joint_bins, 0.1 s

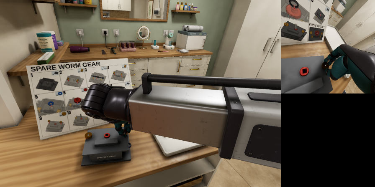R joints -71 82 144 -36 -91 105, 348 543 908, 0 0 -100, 86 -52 0, 12, tips 5 34 121, 24 62 123, 7 59 122, -8 28 65, -17 31 57. Torso joints 696. Base. Camera -37 476 1297, 87 3 -50, 6 -100 4

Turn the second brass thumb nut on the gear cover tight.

130 129 139 135 114 150 1 128 128 128 128 128 128 128 128 128 128 129 127 128 128 128 128 128 128 128
